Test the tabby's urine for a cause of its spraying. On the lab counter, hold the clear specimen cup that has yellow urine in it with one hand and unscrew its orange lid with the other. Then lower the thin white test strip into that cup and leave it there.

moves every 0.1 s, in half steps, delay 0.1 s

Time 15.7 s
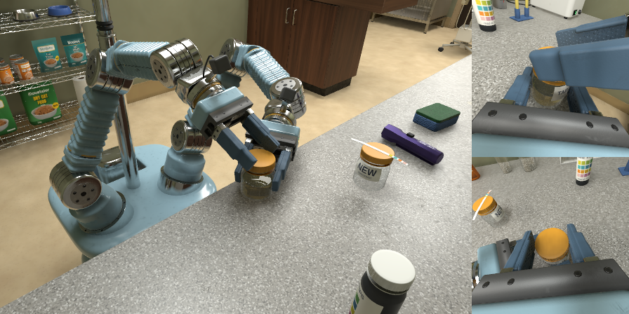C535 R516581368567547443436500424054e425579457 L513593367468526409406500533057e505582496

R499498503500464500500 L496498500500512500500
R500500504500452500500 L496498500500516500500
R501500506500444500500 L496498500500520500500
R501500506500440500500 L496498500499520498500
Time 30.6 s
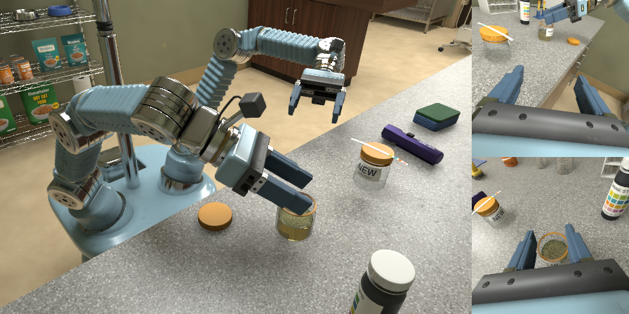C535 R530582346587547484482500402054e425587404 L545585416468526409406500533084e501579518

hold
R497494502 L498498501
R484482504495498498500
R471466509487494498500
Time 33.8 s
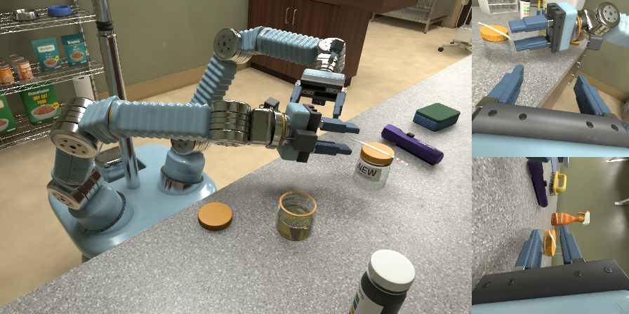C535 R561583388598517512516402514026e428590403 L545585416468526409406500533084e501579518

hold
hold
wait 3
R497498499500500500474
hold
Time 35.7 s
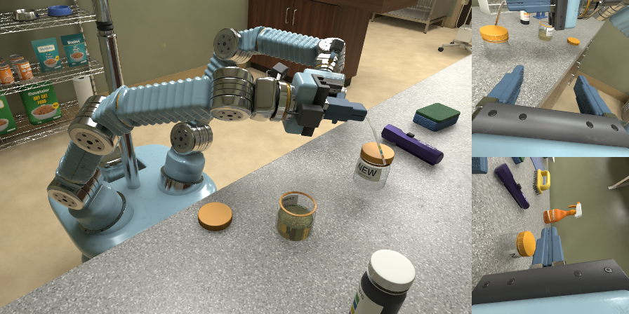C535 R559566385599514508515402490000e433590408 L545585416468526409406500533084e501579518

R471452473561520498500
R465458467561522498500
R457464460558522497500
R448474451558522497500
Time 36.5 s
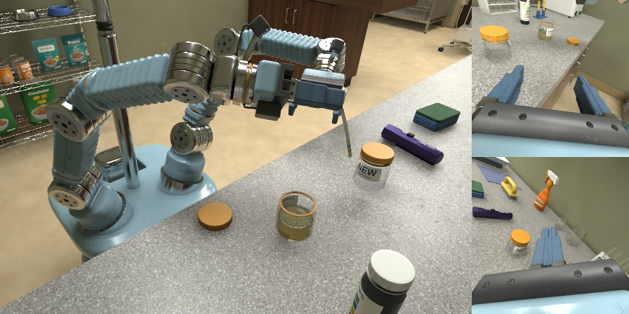C535 R542555369599512490499440420000e423583410 L545585416468526409406500533084e501579518

R425496432559520499500
R429496434556520498500
R435498440552518499500
R442498450546516500500
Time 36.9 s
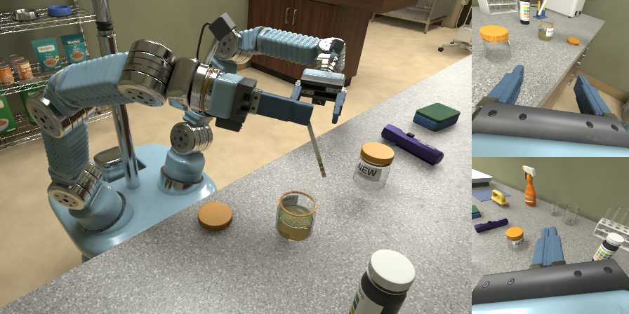C535 R527555354597517481485480403000e413581409 L545585416468526409406500533084e501579518

R453496460537512500500
R466496471525510500500
R478496480516506500500
hold
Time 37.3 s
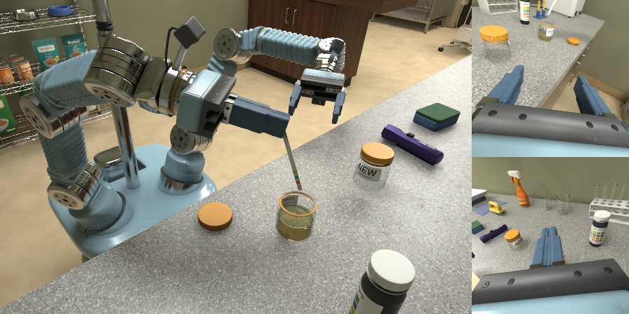C535 R520555348595520478478498402000e412580408 L545585415468526409406500533084e501579518

hold
hold
hold
hold
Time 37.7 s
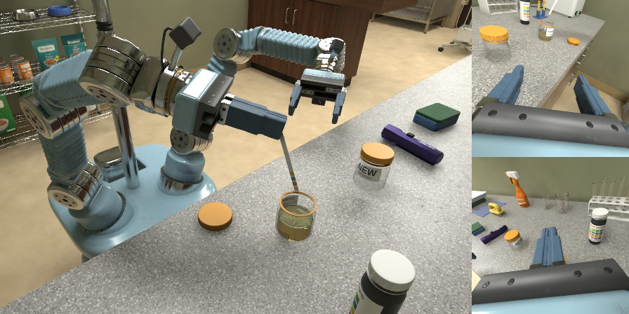C535 R519555347595521478478500402000e412581408 L545585416468526409406500533084e501579518

R506520499498502508500
R515542498495502519500
R524562498492502527500
R524564498492502530500
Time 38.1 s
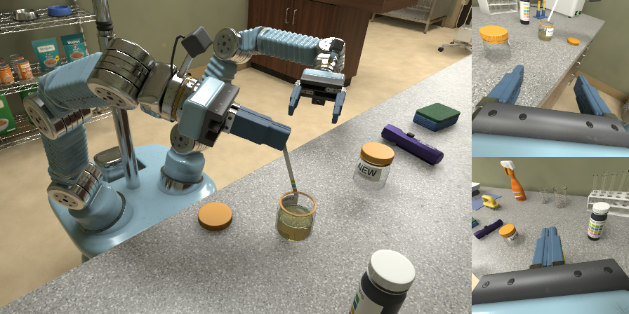C535 R521560347593528477477496403000e413581408 L545585416468526409406500533084e501579518

R523566501488502532500
R524560505482502533500
R523544517471504530500
R521524525462506526500
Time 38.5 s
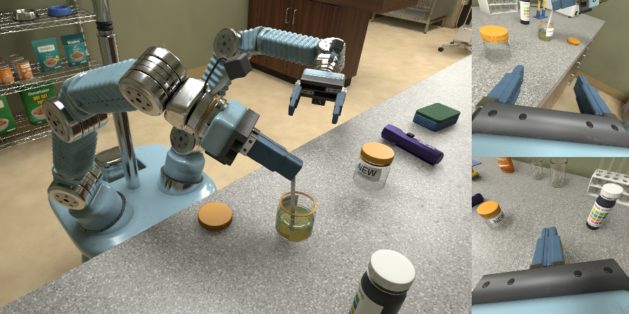C535 R527574347584546471478479405000e423584410 L545585415468526409406500533084e501579518

R518514531456506524500
R516512528455506523500
R514514524457506522500
R510510522464504518500e512492550
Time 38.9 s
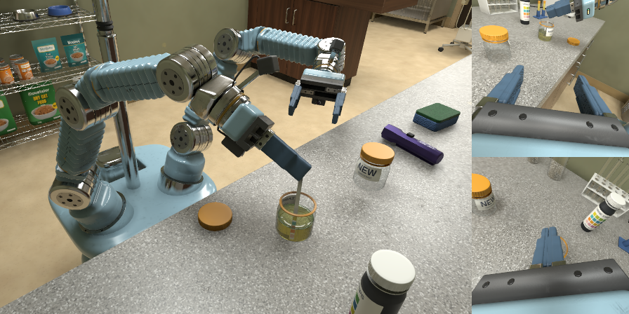C535 R531577353575547454481449416000e425581420 L545585416468526409406500533084e501579518

R505504513478502510500
hold
hold
hold
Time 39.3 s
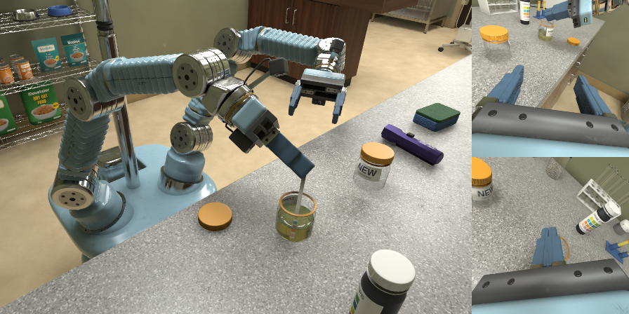C535 R532578355572546449483440422000e426580424 L545585416468526409406500533084e501579518

hold
R497498502500500500540
hold
hold
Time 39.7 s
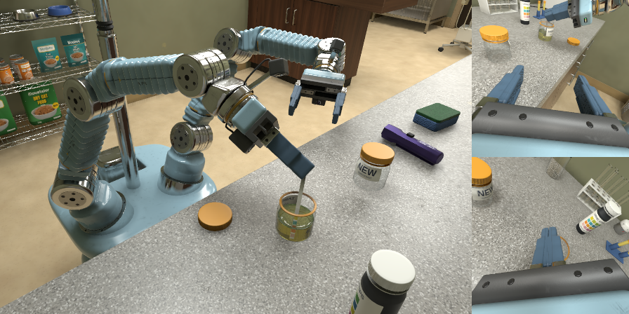C535 R532578355572546449483440422007e426580424 L545585416468526409406500533084e501579518

R497496499
hold
hold
R490494506
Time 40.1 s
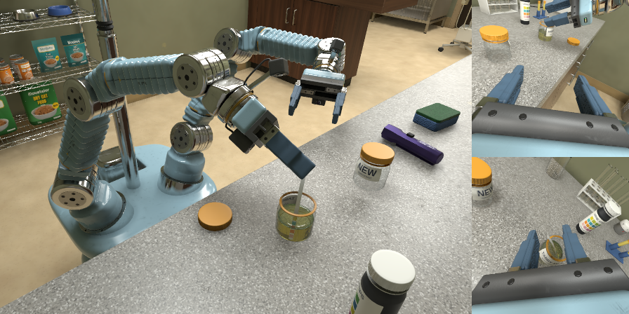C535 R532578355572546449483440422040e426580424 L545585416468526409406500533084e501579518

R477484513
R460474527
R444468538
R431468548
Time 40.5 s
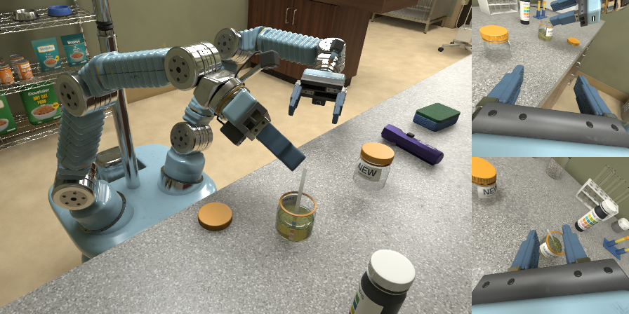C535 R527575358572546449483440422040e422578426 L545585416468526409406500533084e501579518

R424470549
R430478546
R442484539
R460490527
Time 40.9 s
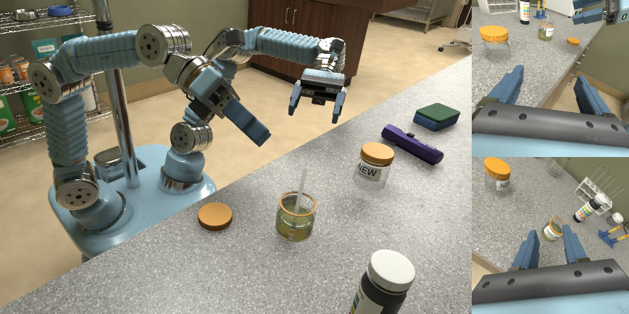C535 R514571367573546449483440422040e406573431 L545585416468526409406500533084e501579518

hold
hold
hold
hold
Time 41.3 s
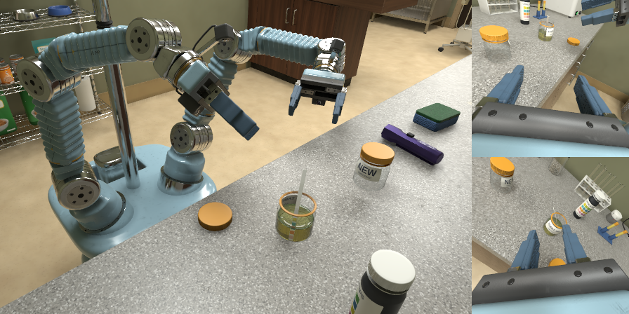C535 R511570370572546449483440422040e401572432 L545585416468526409406500533084e501579518

hold
hold
hold
hold
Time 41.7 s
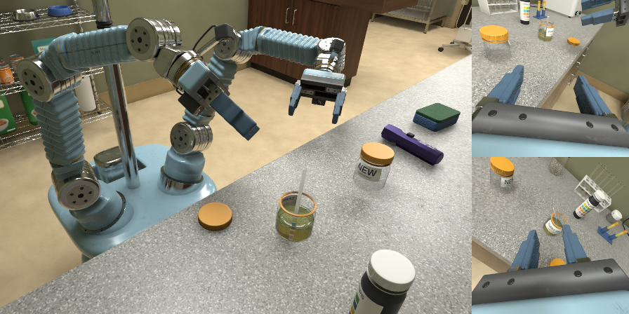C535 R511570370572546449483440422040e401572432 L545585416468526409406500533084e501579518

hold
hold
hold
hold
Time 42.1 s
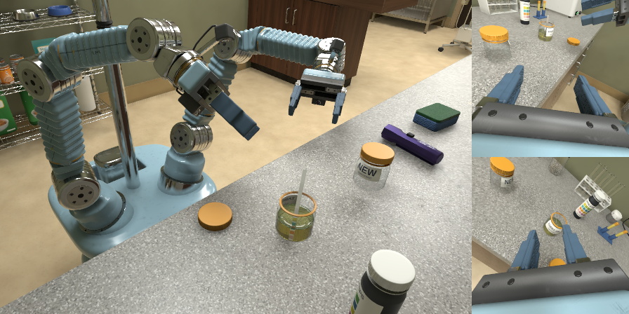C535 R511570370572546449483440422040e401572432 L545585416468526409406500533084e501579518

hold
hold
hold
hold
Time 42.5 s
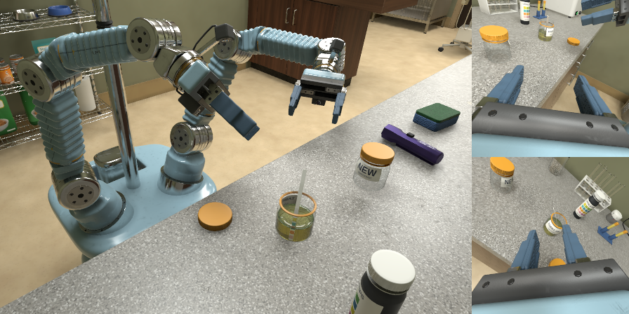C535 R511570370572546449483440422040e401572432 L545585416468526409406500533084e501579518

hold
hold
hold
hold
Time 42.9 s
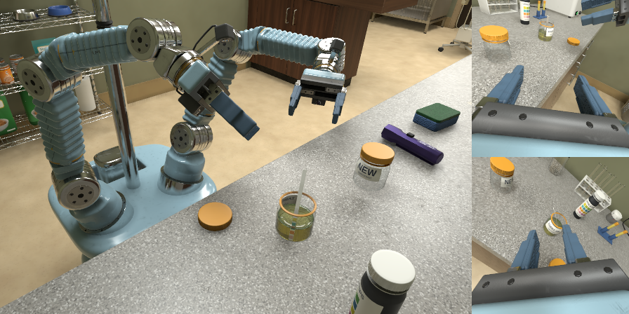C535 R511570370572546449483440422040e401572432 L545585416468526409406500533084e501579518

done
